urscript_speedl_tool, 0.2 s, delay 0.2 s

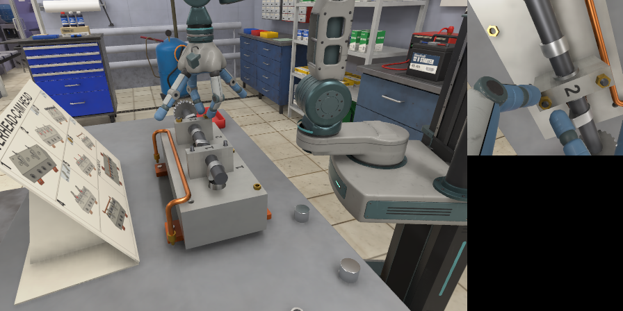R -76 233 691, 0 100 0, -64 0 77, 21, tips 0 -20 157, 124 0 138, 0 20 158, -124 0 138. Base. Camera 413, -1 47 88, 100 3 0

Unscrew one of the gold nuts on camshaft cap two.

speedl(in_tool([-0.001, 0.000, 0.008, -0.01, 0.00, 2.21]), a=5)
rq_move(221)
set_thumb([0.000, 0.000, 0.000])
set_index([0.000, 0.000, 0.000])
set_middle([0.000, 0.000, 0.000])
set_ring([0.000, 0.000, 0.000])
set_base([0.000, 0.000, 0.00])
